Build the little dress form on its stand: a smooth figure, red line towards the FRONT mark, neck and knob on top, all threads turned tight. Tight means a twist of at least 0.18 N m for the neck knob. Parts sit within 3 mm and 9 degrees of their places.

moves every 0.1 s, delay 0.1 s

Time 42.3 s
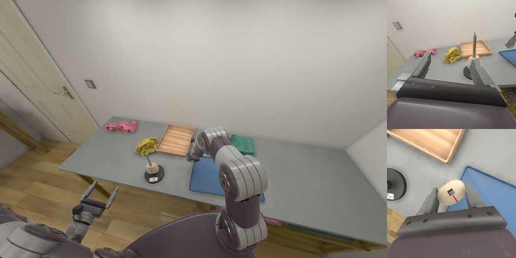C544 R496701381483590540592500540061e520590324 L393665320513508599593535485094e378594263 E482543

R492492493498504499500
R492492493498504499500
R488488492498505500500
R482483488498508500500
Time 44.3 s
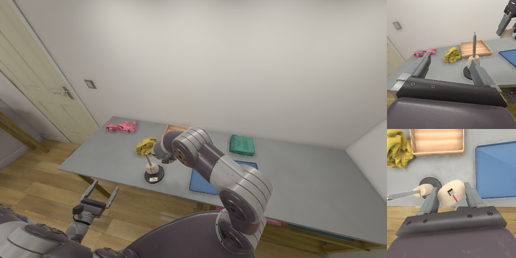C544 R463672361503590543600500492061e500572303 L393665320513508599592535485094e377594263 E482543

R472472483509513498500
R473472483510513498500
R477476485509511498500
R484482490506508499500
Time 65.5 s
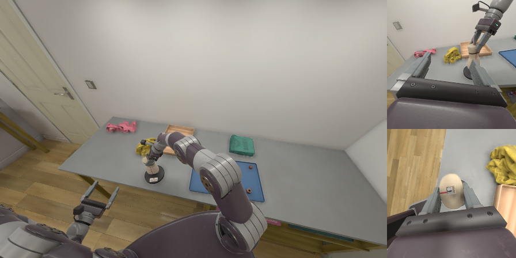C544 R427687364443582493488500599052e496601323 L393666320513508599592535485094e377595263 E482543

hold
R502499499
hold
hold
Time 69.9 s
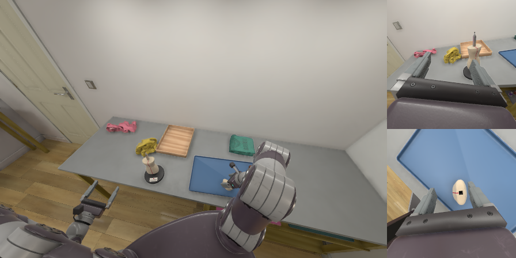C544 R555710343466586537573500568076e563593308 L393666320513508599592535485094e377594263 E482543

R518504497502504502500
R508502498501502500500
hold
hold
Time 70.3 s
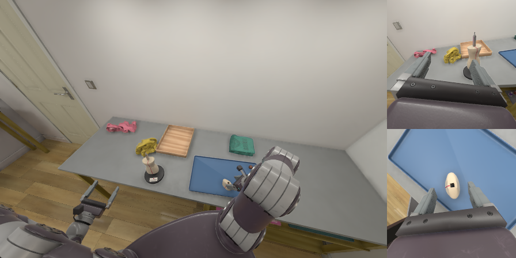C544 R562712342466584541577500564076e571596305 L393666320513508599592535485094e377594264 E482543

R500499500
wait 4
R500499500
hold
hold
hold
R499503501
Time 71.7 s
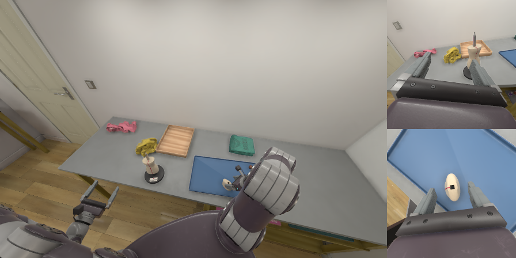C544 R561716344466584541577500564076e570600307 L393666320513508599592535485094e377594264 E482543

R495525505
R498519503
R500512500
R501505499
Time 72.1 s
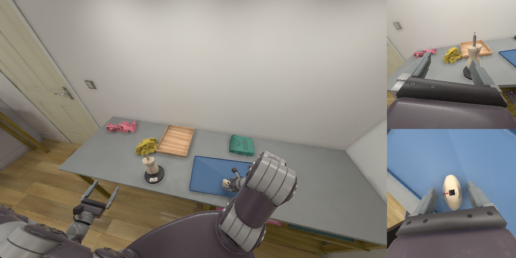C544 R558726346466584541577500564076e569610310 L393666320513508599592535485094e377594263 E482543

R500501499
hold
R500499500500500500464
hold
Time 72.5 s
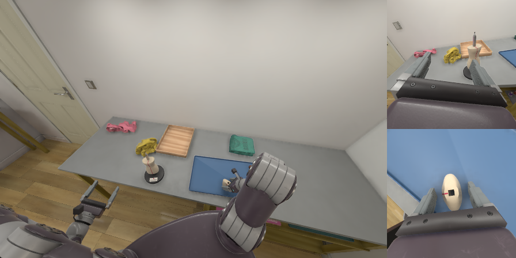C544 R558728346466584541577500564076e569611310 L393666320513508599592535485094e377594264 E482543

hold
hold
hold
R500501499500500500494
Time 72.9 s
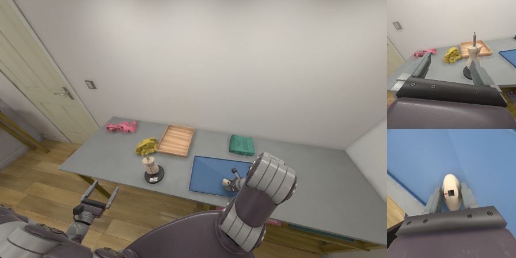C544 R559727346466584541577500564045e570611310 L393666320513508599592535485094e377594264 E482543

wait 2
R500497499
R500493499
R500486499
R500479500
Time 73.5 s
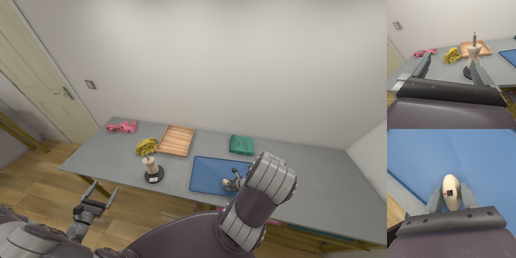C544 R558726346466585541577500564044e569610310 L393666320513508599592535485094e377594264 E482543

R500476499
R500477499
R501482499
R501489500
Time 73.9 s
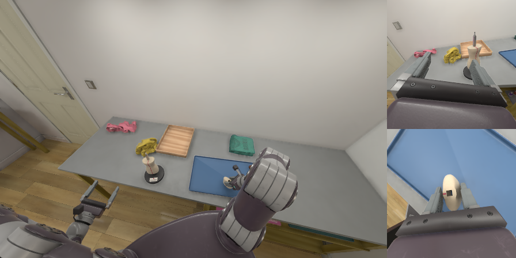C544 R559717346466585541577500564044e568601308 L393666320513508599592535485094e377594264 E482543

R500495500
R500498500
hold
hold
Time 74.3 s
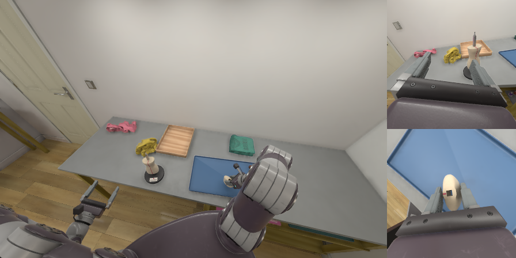C544 R559714346466584541577500564044e568598308 L393666320513508599592535485094e377594263 E482543

hold
R496497500499499500500
R489494500498497499500
R479490501497495498500
R469486502495493497500
R460481502494490496500
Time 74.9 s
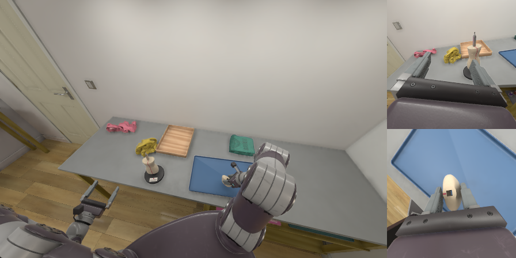C544 R554712346466586537574501567044e564595310 L393666320513508599592535485094e377594263 E482543

R455479502494489496500
R453478503494488496500
R455479503494489496500
R464482502496491497500
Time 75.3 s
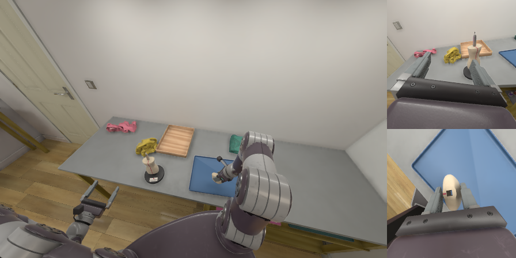C544 R536703348468592524564502577044e549584314 L393666320513508599592535485094e377594264 E482543

R473487501497493499500
R483491501498495500500
R489494501499497500500
R488493501499497500500
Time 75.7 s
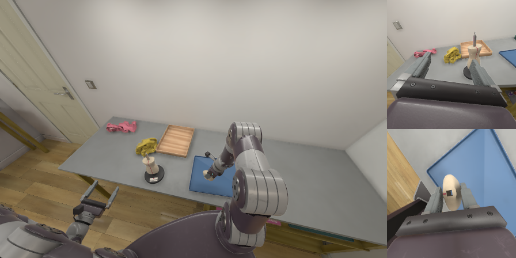C544 R523698349469594516555504583044e540578318 L393666320513508599593535485094e377594263 E482543

R482491501499495499500
R472486501498493499500
R463482503498491499500
R461481503498490500500
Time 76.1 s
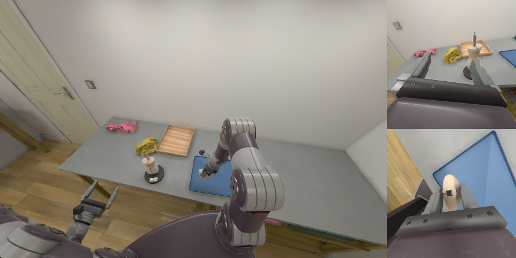C544 R515694350470594512549505587044e534574320 L393666320513508599592535485094e377594263 E482543

R465483502498491500500
R476488501499494501500
R485492501500496501500
R489493501500497501500
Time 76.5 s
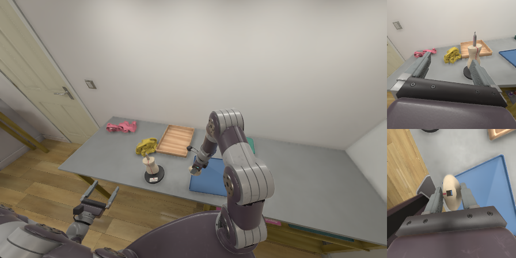C544 R500687351470595506538506592044e525568321 L393666320513508599593535485094e378594263 E482543

R488493501500497501500
R480489502499495501500
R471485503499493501500
R463482504500491502500
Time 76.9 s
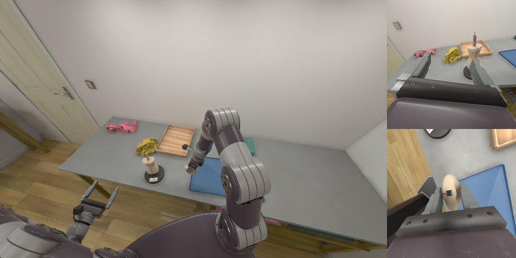C544 R493684352468595504533507594044e521566322 L393666320513508599592535485094e377594263 E482543

R460480504500491503500
R467483502499493503500
R477487502499495503500
R486491502500496503500
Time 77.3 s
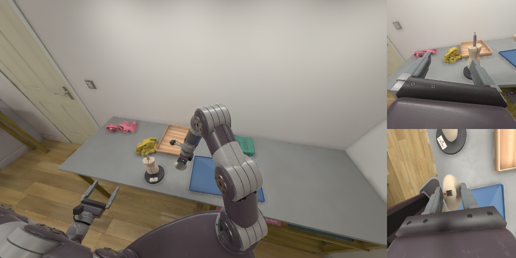C544 R478677353466594499521509597044e514564320 L393666320513508599593535485094e378594263 E482543

R490494501500497502500
R486492501500497502500
R478488502500495503500
R467483503500493505500
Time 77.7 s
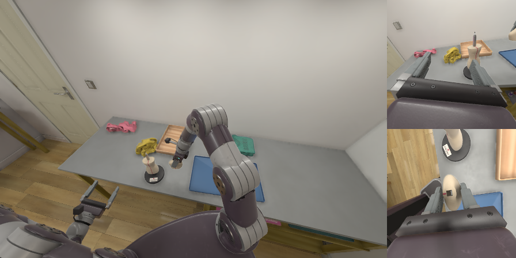C544 R471673354464593497516510598044e511564320 L393666320513508599592535485094e377594263 E482543

R458479504499491507500
R453477504499490508500
R452476504499490509500
R457477503498491509500
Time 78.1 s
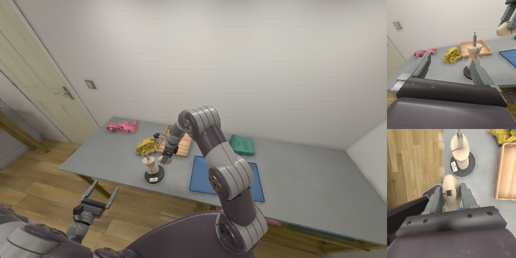C544 R454665356457590491502511599044e506565319 L393666320513508599593535485094e378594263 E482543

R464481502498492509500
R475486502499494507500
R486491501500497504500
R495495500500499502500
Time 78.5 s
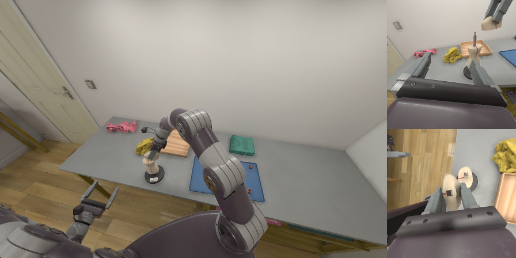C544 R438658357449585483489513599044e501569321 L393666320513508599593535485094e378594263 E482543

hold
R501499500
hold
hold
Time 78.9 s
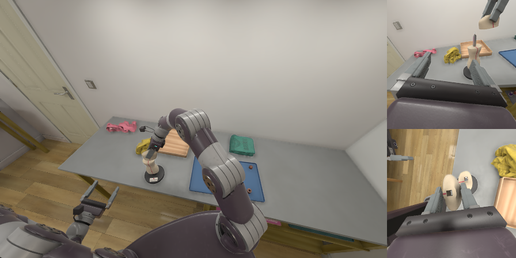C544 R436657357448584483488513598044e500569321 L393666320513508599593535485094e378594263 E482543

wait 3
R502498499
hold
R502499499
hold
hold
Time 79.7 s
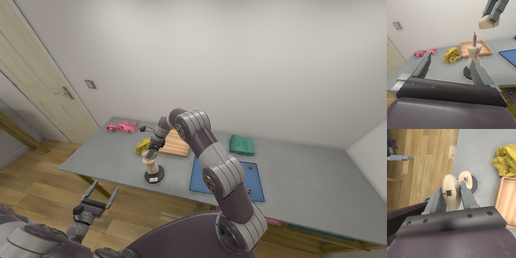C544 R436657357448584483488513598044e501569321 L393666320513508599593535485094e378594263 E482543

R498499503
R493499507
R485500513
R479501517
R481506516
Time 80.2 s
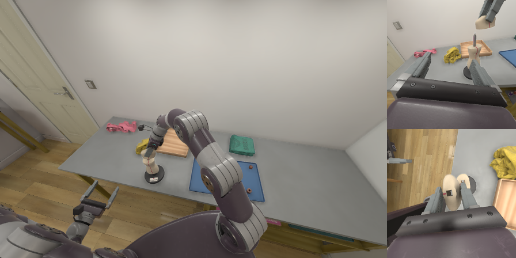C544 R433657360448584482488513598044e498573323 L393666320513508599592535485094e378594263 E482543

R487510511
R494513505
R499514501
R502515499
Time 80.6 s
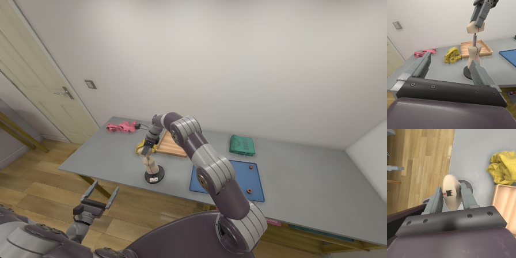C544 R427661365448584482488513598044e495581327 L393666319513508599593535485094e378594263 E482543

R502516499
R502519500
R502523499
R501522499
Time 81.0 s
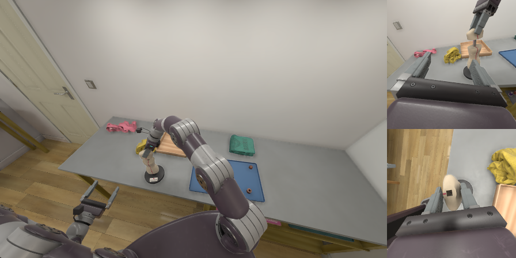C544 R426669366448584483488513598044e493586328 L393666320513508599593535485094e378594263 E482543

R501519499
R502514499
R502511499500500500532
hold
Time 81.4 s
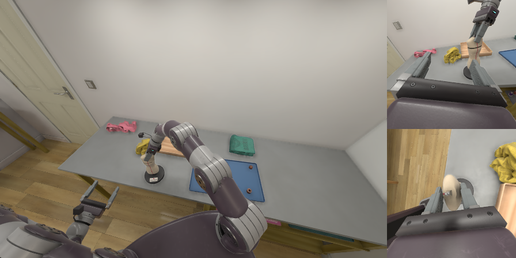C544 R426677365448584483488513598044e492591330 L393666320513508599593535485094e378594263 E482543

hold
hold
R501499499
hold
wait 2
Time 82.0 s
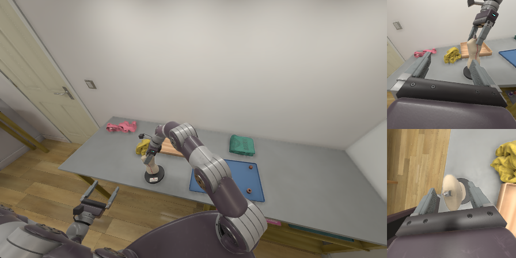C544 R426679365448584482488513598076e492592330 L393666320513508599593535485094e378594263 E482543

R506496500
R512491501
R522484502
R532479502
R542481500500503500500
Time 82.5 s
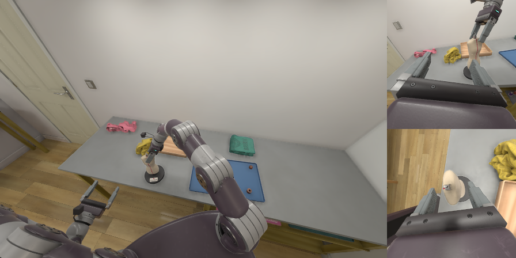C544 R431676366448584483488513598076e495588330 L393666320513508599593535485094e378594263 E482543

R549487496500506500496
R553499492500509500500
R554509489501512500500
R554514487501514499500
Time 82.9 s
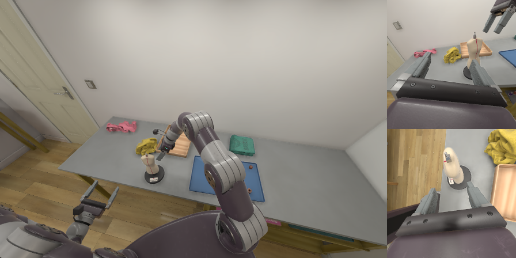C544 R450671365446583488496512599072e506575328 L393666320513507599592535485094e378594263 E482543

R554516486501514499496
R553516486501513499500
R550515487501512499500
R542512489500510499500
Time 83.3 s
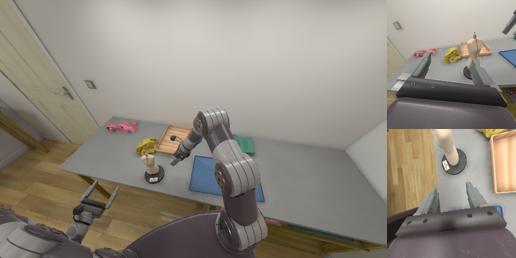C544 R472677360445583501517510598068e517570325 L393666320513508599592535485094e378594263 E482543

R531509492500508499500
R520506495500505499500
R514504496500504499497
R517505495501504499497
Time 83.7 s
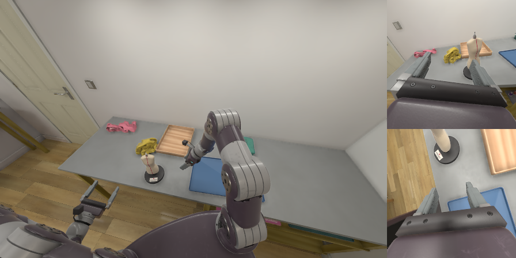C544 R485681357446584508528510595068e524570324 L393666320513508599592535485094e377594263 E482543

R524507494501506500500
R535509492501509500500
R545512489501511500500
R548514488501512499500
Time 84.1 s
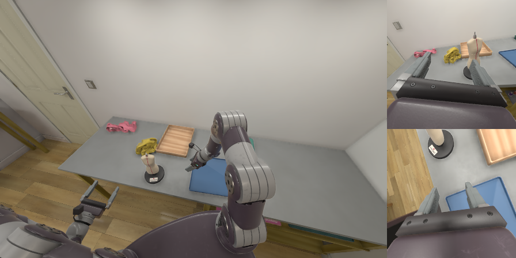C544 R496684355447584514537508592065e530571323 L393666320513508599593535485094e378594263 E482543

R545513489500512499497
R534510492500509499500
R523507494501506499500
R516505496501504499500
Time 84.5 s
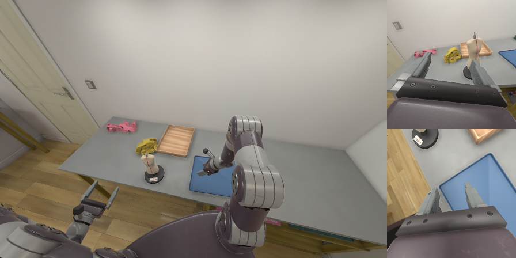C544 R513690351450584523552507585062e541574321 L393666320513508599592535485094e377594264 E482543

R514503496500504499500e509503501
R520505495500505499500
R530508493500507500496
R541512490501511500500
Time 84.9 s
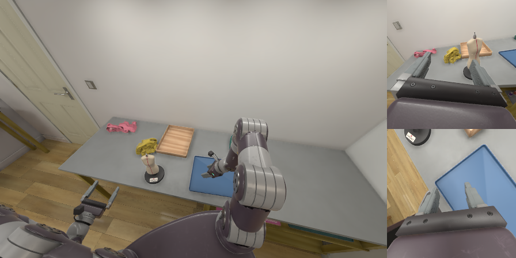C544 R521693349453584527557506582062e547577320 L393667320513508599593535485094e377595264 E482543

R549514488501513499500
R547513488501512498500
R540511490501510499500
R529508493500507499500
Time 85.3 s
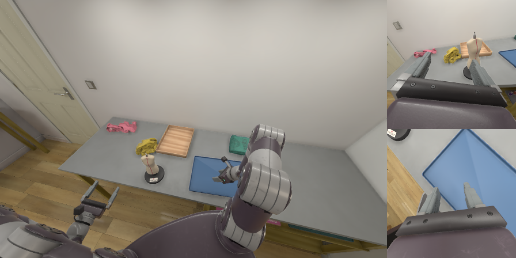C544 R537698346457583535569505573058e560581316 L393667320513508599592535485094e377595263 E482543

R519505495500505499497
R514503496500504499500
R516504496500504499500
R526507494500507499500
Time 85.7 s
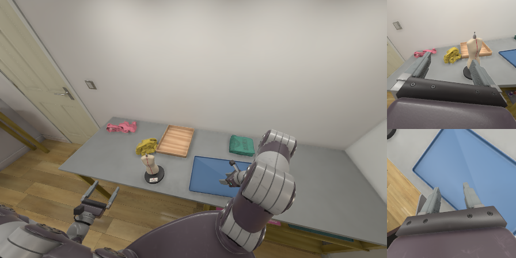C544 R548701343462584539576504565055e567584313 L393667320513508599592535485094e377595264 E482543

R537510491500510499497
R547513488501512499500
R553515487501513498500
R555516486500514498500
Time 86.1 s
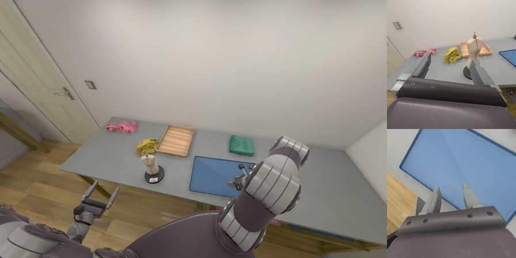C544 R563705339468583545584503554052e577588307 L393667320513508599592535485094e377595264 E482543

R554515486500514498496
R549514487500513498500
R542512489500511498500
R530508492500508499500
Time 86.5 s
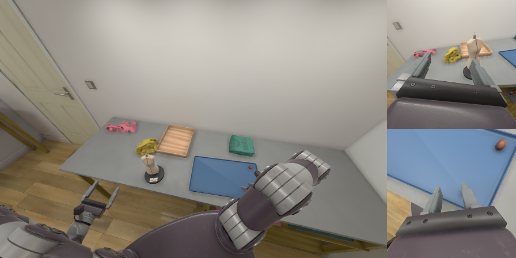C544 R585712334479584551593501537048e589595299 L393666320513508599592535485094e377595264 E482543

R518504495500505499500
R508502498
R503500500
hold
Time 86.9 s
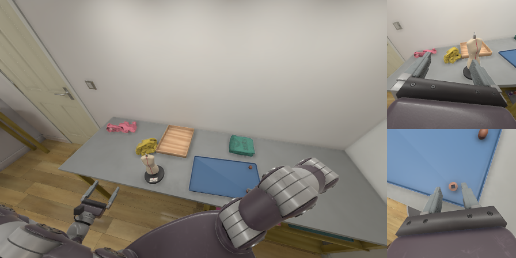C544 R594715332483584552596500530048e592598295 L393666320513508599592535485094e377595264 E482543

hold
hold
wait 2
R499500500
R498500500
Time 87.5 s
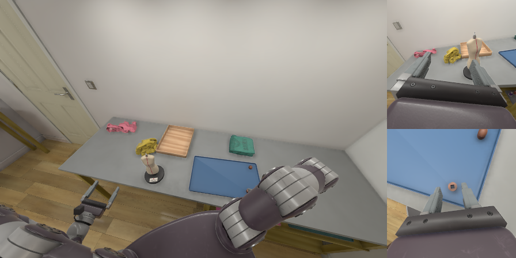C544 R594715332484584552596500529048e592598295 L393666320513508599592535485094e377595264 E482543

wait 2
R500499499
R500500499
R499503501
R499507503
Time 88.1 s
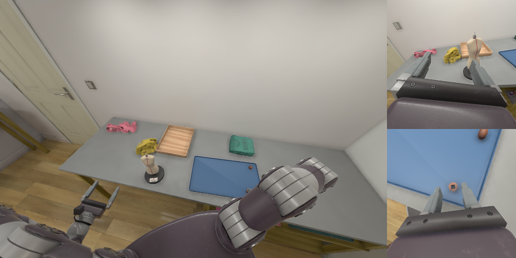C544 R594715332484584552596500529048e592598296 L393666320513508599592535485094e377595264 E482543

R498515506
R497522509
R496525509
R497524507
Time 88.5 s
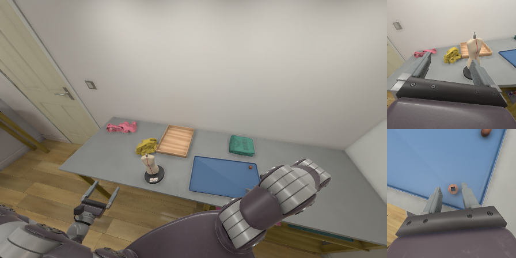C544 R593721335483584552596500530048e592605298 L393666320513508599592535485094e377595264 E482543

R499519504
R500512501
hold
R500500499
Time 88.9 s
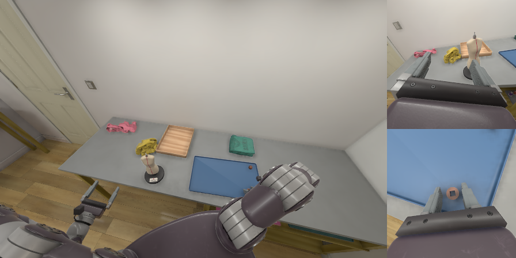C544 R592730337483584552596500530048e592613300 L393666320513508599592535485094e377595264 E482543

hold
R500499499500500500478
hold
hold
